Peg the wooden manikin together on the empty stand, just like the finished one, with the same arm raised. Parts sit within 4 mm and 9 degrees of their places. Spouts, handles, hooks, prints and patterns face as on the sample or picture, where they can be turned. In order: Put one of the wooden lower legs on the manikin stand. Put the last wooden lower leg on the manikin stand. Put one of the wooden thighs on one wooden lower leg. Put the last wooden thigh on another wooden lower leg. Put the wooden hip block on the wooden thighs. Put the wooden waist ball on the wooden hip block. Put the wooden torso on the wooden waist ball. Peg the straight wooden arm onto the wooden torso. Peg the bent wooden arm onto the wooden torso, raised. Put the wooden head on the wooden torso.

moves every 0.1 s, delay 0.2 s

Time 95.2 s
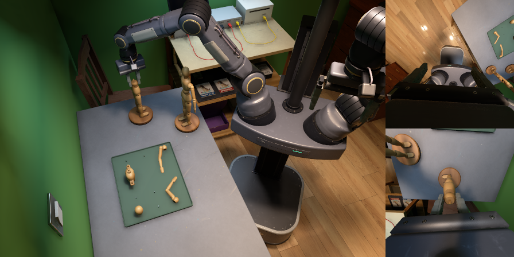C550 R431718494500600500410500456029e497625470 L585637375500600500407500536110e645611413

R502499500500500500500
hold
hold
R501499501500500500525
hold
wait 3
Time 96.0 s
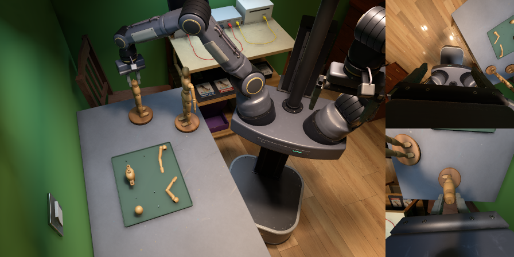C550 R431718494500600500410500456029e497625470 L585637375500600500407500536110e645611413

hold
R502498501
R502493500
R503488498
R506491490
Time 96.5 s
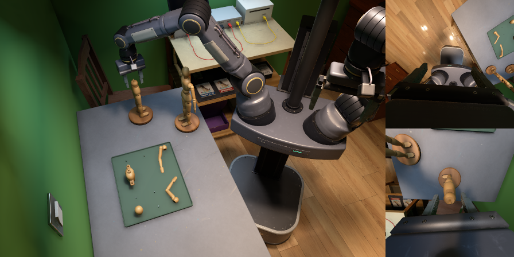C550 R431718494500600500410500456054e498625471 L585637375500600500407500536110e645611413

R510499479500501500500
R515507467500502500500
R517512460500502500500e512493491
R514515456500502500500
R509516453500502500500
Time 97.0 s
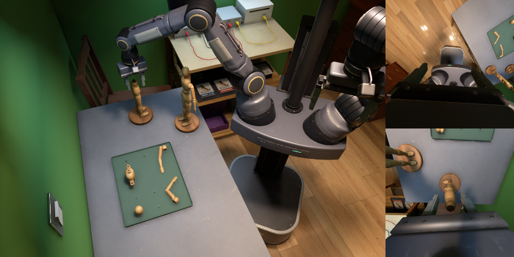C550 R436717483500600500410500457054e504621469 L585637375500600500407500536110e645611413

R504517452500503500500
R501517453
R498517452499502500500
R496517452499502500500
R495517453500502500500
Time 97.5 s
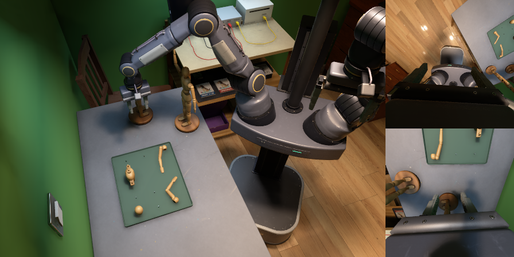C550 R438727457500600500408500461054e501623459 L585637375500600500407500536110e645611413

R494517452500502501500
R494517453499502501500e491518469
R494517453499502500500
R494517452500502500500
R494516453500502500500
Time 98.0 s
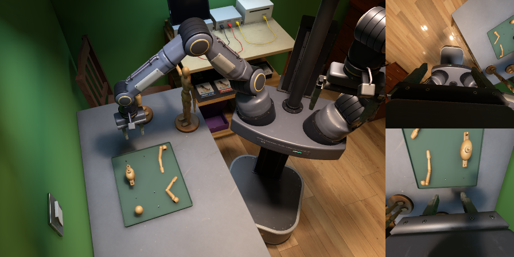C550 R435737431500600500406500465054e496633443 L585637375500600500407500536110e645611413

R495514459500502501500
R496512467
R497509475
R498505484499500500500
R500502492
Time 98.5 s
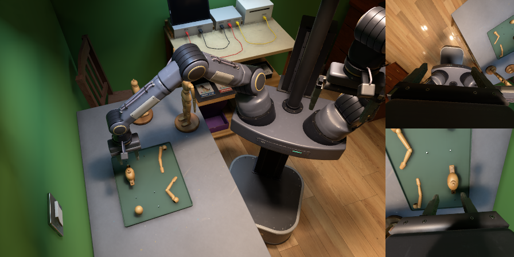C550 R431745408500600501405500468054e493644431 L585637375500600500407500536110e645611413

R501499498
hold
hold
R501509501
R501519501
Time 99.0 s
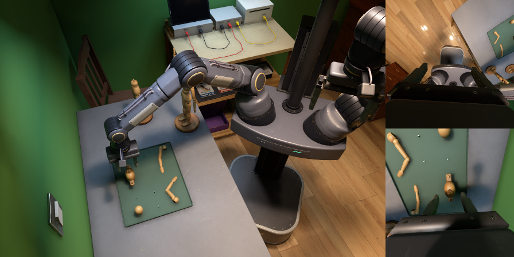C550 R431746405500600500405500468054e492645430 L585637375500600500407500536110e645611413

R501527500
R501529500
R501525501
R501517501
R501508501
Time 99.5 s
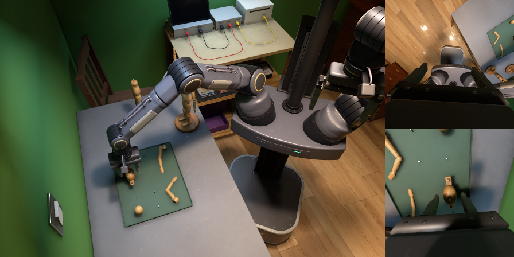C550 R431759405500600500405500468054e488653428 L585637375500600500407500536110e645611413

hold
hold
hold
R501499500500500500460
R501499500500500500460
R501499501500500500460
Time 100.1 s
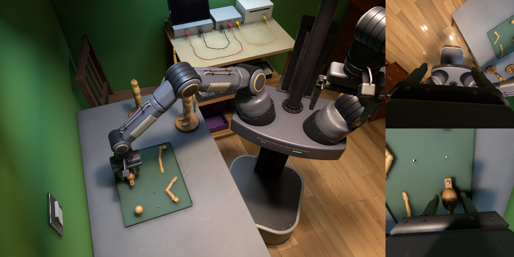C550 R430762405500600500405500468054e488654427 L585637375500600500407500536110e645611413

Re502501496
hold
R502499500500500500462
hold
hold
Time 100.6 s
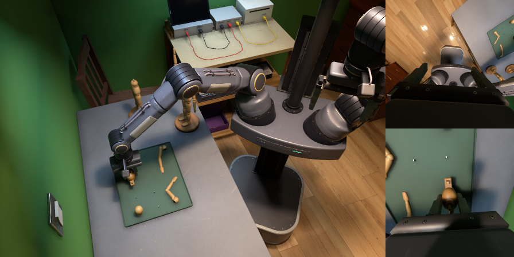C550 R431762405500600500405500468035e488654427 L585637375500600500407500536110e645611413

R501494501
R501486502
R501477509
R502469522500499500500
R501466533500498500500
R501467539500498500500
